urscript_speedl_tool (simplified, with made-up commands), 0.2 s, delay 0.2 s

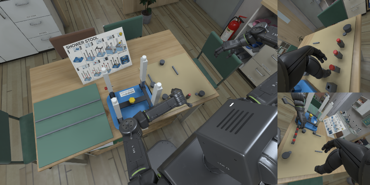R 511 641 590, 1 100 0, -99 1 15, 52, tips 12 7 104, 20 72 106, 5 72 105, -9 34 56, -18 32 50. L 261 840 406, 0 100 0, -32 0 -95, 30, tips 13 -18 104, 20 -60 105, 5 -60 105, -8 -34 55, -18 -33 50. Base. Camera 1683, 2 88 47, 100 -2 0

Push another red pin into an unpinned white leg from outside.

right: speedl(in_tool([0.000, 0.000, 0.000, 0.00, 0.00, 0.00]), a=5)
right: rq_move(91)
right: set_thumb([0.000, 0.000, 0.000])
right: set_index([0.000, 0.000, 0.000])
right: set_middle([0.000, 0.000, 0.000])
right: set_ring([0.000, 0.000, 0.000])
right: set_little([0.000, 0.000, 0.000])
left: speedl(in_tool([0.004, 0.002, 0.045, 0.00, 0.00, 0.00]), a=5)
left: rq_move(163)
left: set_thumb([0.000, 0.000, 0.000])
left: set_index([0.000, 0.000, 0.000])
left: set_middle([0.000, 0.000, 0.000])
left: set_ring([0.000, 0.000, 0.000])
left: set_little([0.000, 0.000, 0.000])
set_base([0.000, 0.000, 0.00])
